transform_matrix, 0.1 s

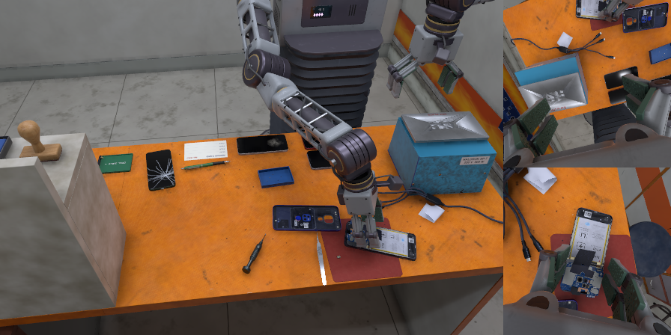R 793 -63 40, 16 31 -94, 90 -43 2, 67. L 581 74 269, 0 0 -100, 0 -100 0, 112. Camera 1297 -386 779, -71 7 -71, 11 99 -1
right matrix: 0.397 0.903 0.164 0.793 0.849 -0.429 0.310 -0.063 0.350 0.016 -0.937 0.040; gripper: 0.067
left matrix: 1.000 0.001 -0.002 0.581 0.002 -1.000 0.001 0.074 -0.002 -0.001 -1.000 0.269; gripper: 0.112

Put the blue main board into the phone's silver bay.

right matrix: 0.396 0.904 0.162 0.791 0.850 -0.428 0.308 -0.063 0.347 0.016 -0.938 0.035; gripper: 0.064
left matrix: 1.000 0.001 -0.001 0.581 0.001 -1.000 0.001 0.074 -0.001 -0.001 -1.000 0.269
